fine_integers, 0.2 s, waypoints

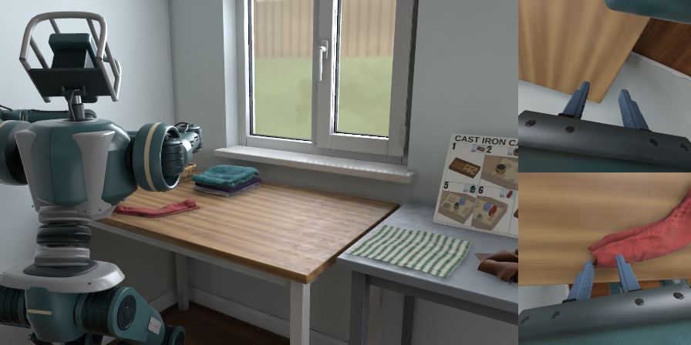R 389 95 813, -1 -8 -100, -19 -98 8, 35. L 431 254 884, 8 26 -96, -96 27 -1, 47. Base. Camera -1077 -688 1291, 95 18 -24, 18 -98 -1
38919,9543,81261,30502,-2896,-108,3536,43072,25420,88426,-17618,23194,2319,4688,0,0,0

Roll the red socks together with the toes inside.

38912,9544,79508,30522,-2830,-95,3536,43072,25416,88426,-17616,23195,2320,4688,9,-12,0
